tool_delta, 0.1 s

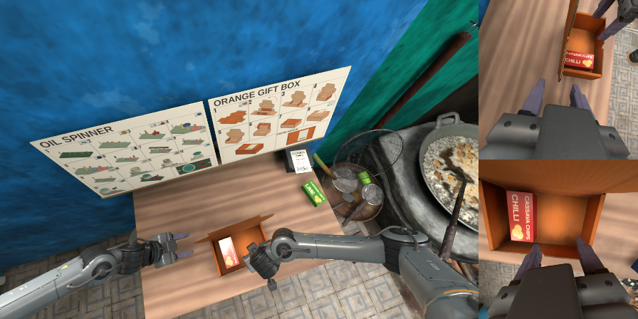R 56 886 4, -9 99 11, 81 0 58, 67. L -187 816 33, 57 80 20, 32 1 -95, 49. Base. Head -12 66. Camera 1843, 0 91 41, 100 0 0

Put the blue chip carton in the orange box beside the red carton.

R474543497502500483500 L500500500 B500500500
